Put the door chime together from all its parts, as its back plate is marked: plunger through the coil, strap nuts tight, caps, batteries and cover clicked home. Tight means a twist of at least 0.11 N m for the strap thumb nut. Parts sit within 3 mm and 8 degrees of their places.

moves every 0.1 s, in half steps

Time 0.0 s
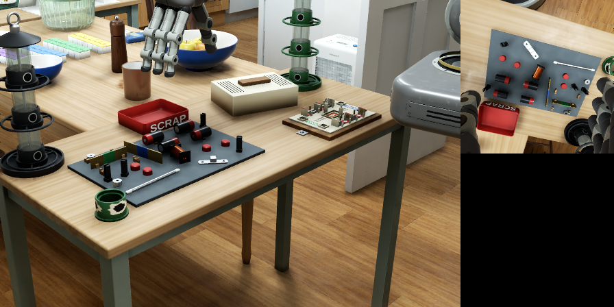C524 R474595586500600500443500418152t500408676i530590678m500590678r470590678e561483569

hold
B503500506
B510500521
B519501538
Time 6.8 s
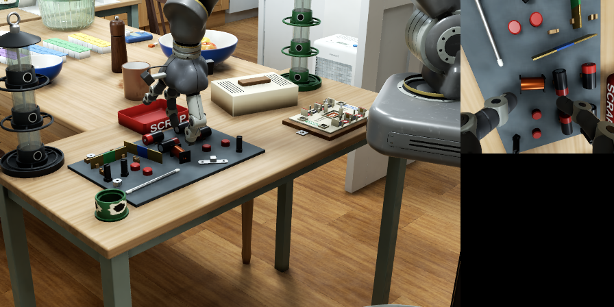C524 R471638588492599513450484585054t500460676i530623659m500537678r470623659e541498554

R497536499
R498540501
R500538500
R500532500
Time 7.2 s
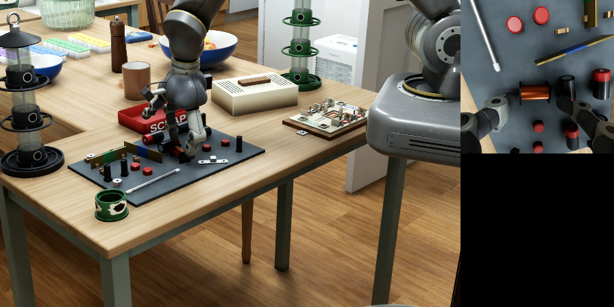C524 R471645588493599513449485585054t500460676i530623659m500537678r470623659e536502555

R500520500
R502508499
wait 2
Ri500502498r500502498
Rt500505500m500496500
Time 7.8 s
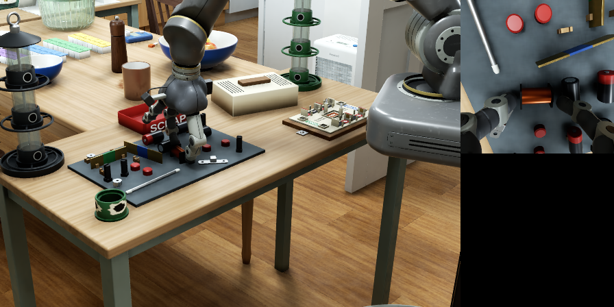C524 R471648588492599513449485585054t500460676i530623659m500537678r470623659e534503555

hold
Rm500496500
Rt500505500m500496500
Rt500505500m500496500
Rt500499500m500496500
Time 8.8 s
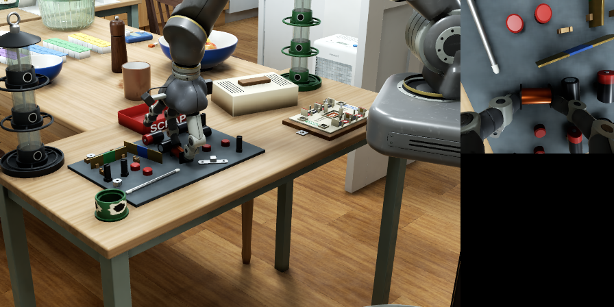C524 R471648588492599513449485585040t500466675i530615665m500530677r470615665e534503555

R506462504500504500500i500492506r500492506
R525444517502512499500i500492505r500492505
R554436536504522498500i500496503r500496503
R579444551504530498500i500497502r500496502
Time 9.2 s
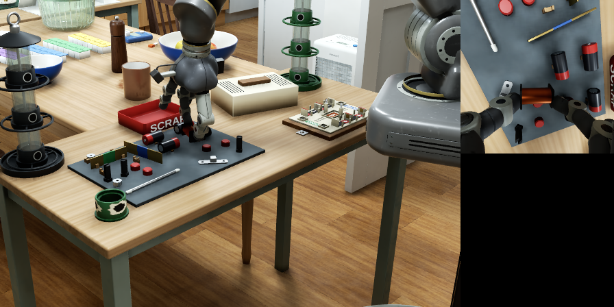C524 R477637592494599515457484589040t500467675i530608670m500530677r470608670e543496554

R593464558503536497500i500496502r500496502
R599482562505540496500i500499500r500498501
R600492564505542496500i500499501r500496502
R601498566504544494500i500496502r500496502
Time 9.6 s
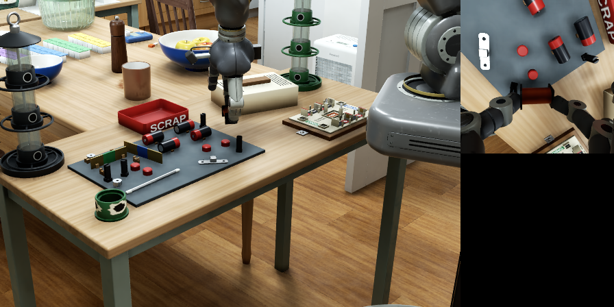C524 R502632607502598519489482598040t500467675i530606671m500530677r470603673e553490555

R602500567504546494500i500496502
R599502566504548494500i500499500r500496502
R599500566503548492500i500498501r500496502
R599500566503546492500
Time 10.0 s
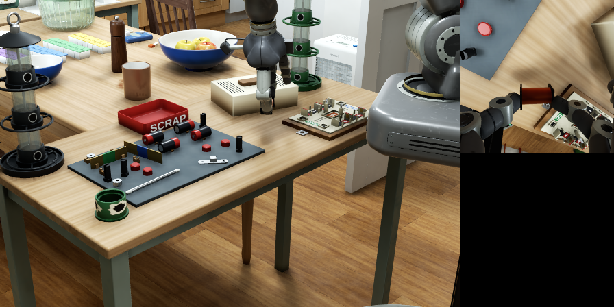C524 R521632620511598518520480596040t500467675i530602673m500530677r470599675e555489558

R599500566503546492500
R601500566501544493500
R601500566501542493500i500498500r500498500
R602500567501540493500
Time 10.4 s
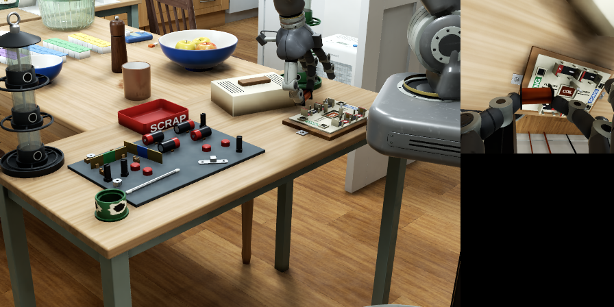C524 R547632637522597512553478582040t500467675i530598675m500530677r470596676e554491565

R599500566502536495500i500498501r500498501
R589512558500528496500i500496502
R572528546500522496500
R545540530501514497500
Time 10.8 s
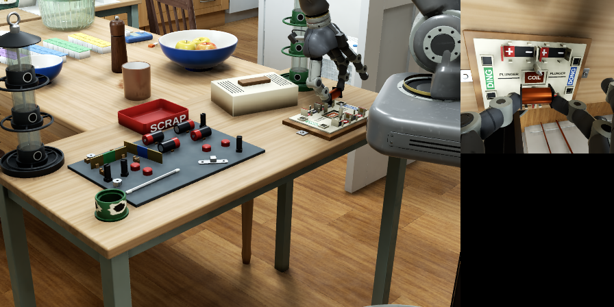C524 R565636648527596506569476569040t500467675i530595676m500530677r470595676e551495577

R517542512
R503530501
hold
R497500499
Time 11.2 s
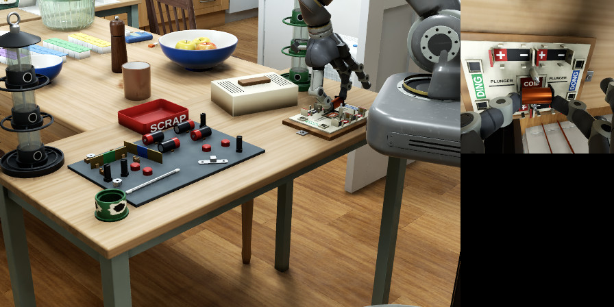C524 R566641649527596506569476568040t500467675i530594677m500530677r470595677e547499582

hold
hold
R501504502501498502500
R503512503501496506500
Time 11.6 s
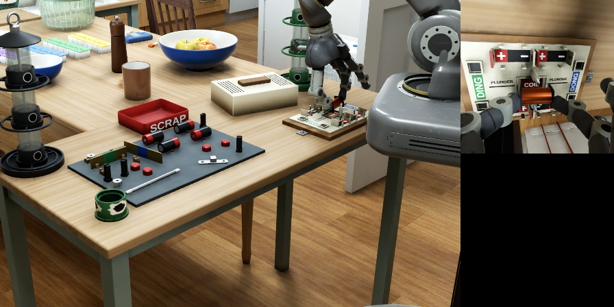C524 R566642649526596507569476569040t500467675i530594677m500530677r470595677e547498582

R503514501500496509500
R502512499
R500508500
hold
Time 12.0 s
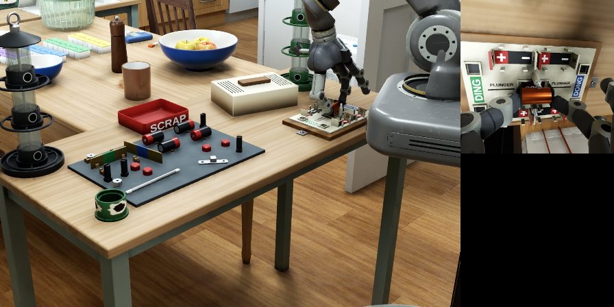C524 R566645649523597507568479570040t500467675i530594677m500530677r470595677e549498585

R496500502
R494498501
R491498500
R491500500
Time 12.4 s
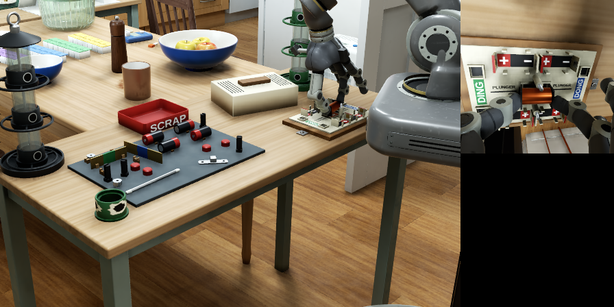C524 R565644650523597508568478570040t500467675i530594677m500530677r470595677e549498585

R496502500500500504500
R501504497501500513500
R505506497504500518500
R505508497505500520500m500471490
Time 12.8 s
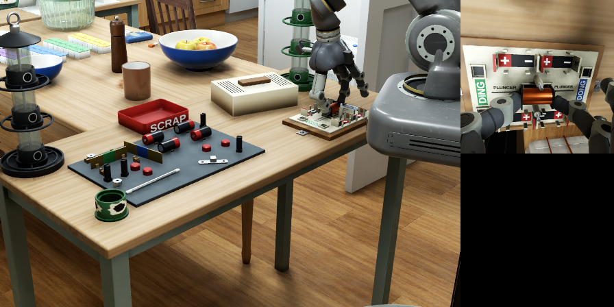C524 R566645649514599509570483569040t500468675i530594677m500531677r470595677e554496587

R506506499503500516500
R505504502501500513500
R503504503
hold
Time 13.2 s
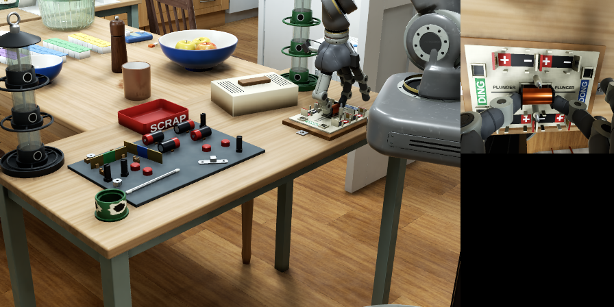C524 R566646649507599511571488569040t500467675i530594677m500530677r470595677e562494589

R500502500
hold
Rt500518495m500473491
Rt500508498m500486497
Rt500499500m500499500
Rt500498500m500501500
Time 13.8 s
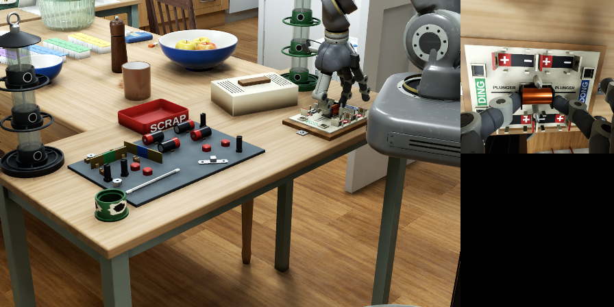C524 R566646649507599510571488569043t500465676i530594677m500532678r470595677e562494590

Rt500498500m500503500
Rt500497500m500503500
Rt500495500i500510495m500505500r500510495
Rt500495500i500517491r500517491
Ri500517490m500503500r500518489
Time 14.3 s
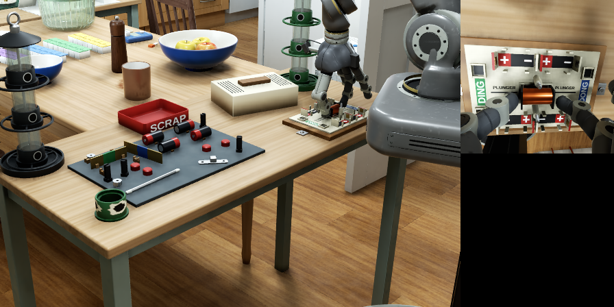C524 R566646649507599510571488569053t500461675i530606671m500537678r470607670e562494590

Ri500516489r500515490
Ri500514489r500512491
R499486498i500511491r500510492
R497464497500498500500r500506495
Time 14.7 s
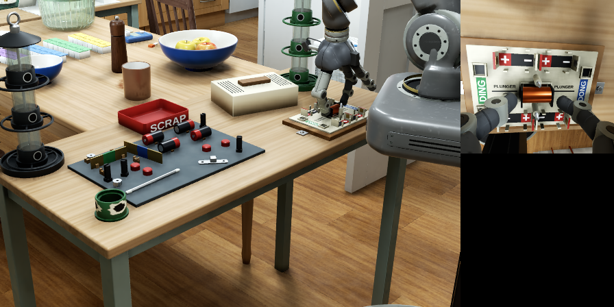C524 R566644649507599511571488569055t500460675i530622659m500538678r470622660e562493589

R477460480500476500500i500504497
R448470456498444501500r500502498
R432484443496422502500
R433494441496412500500r500502498
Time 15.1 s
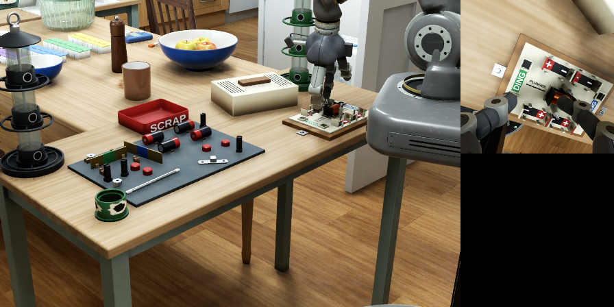C524 R557638641502599511541489591055t500460675i530625656m500538678r470623659e569488580

R434500443496408500500
R435500446496406500500
R438500447496404500500
R441500450496402500500
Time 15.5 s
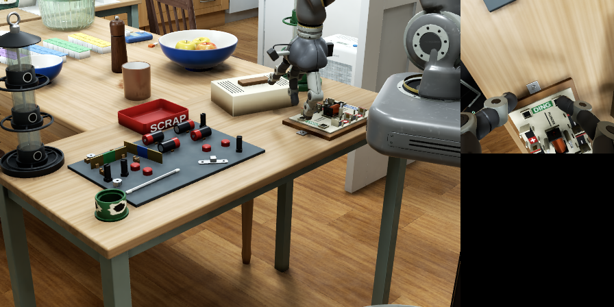C524 R542638628496600508469491595055t500460675i530625657m500538678r470622659e572486577

R442500452496402500500
R441500453497402497500
R441500453497402497500
R442500452497402497500
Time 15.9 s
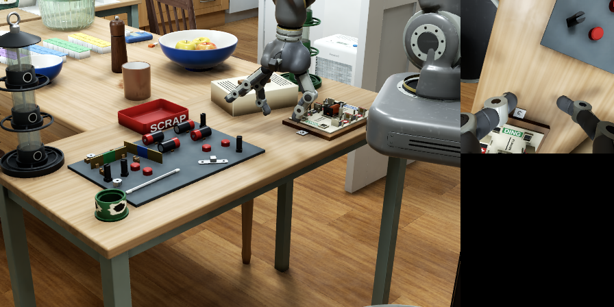C524 R527638616495600501407495538055t500460675i530625657m500538678r470622659e571486578

R443500454499402498500
R441500454499402498500
R442502452501402497500
R441500450501402497500
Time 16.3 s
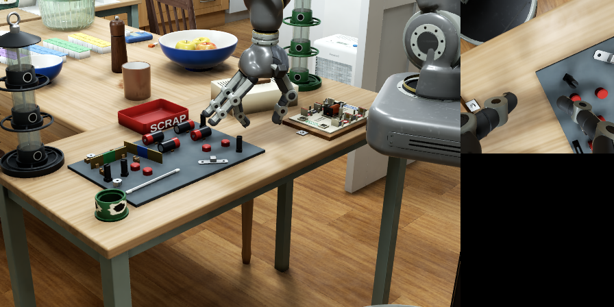C524 R514638605498600499408498462055t500460675i530625657m500538678r470622659e567488580

R439500449501404497500
R438500447501404497500
R435500446502404499500
R434500443503408501500
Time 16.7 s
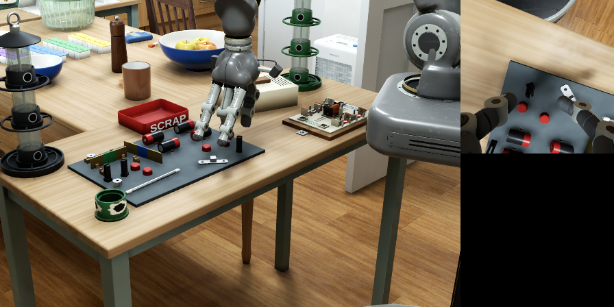C524 R500638593501600500459500409055t500460675i530625657m500538678r470622659e561491581

R434508444503416501500
R439516449503428501500
R455524461501446502500
R476528478501466502500
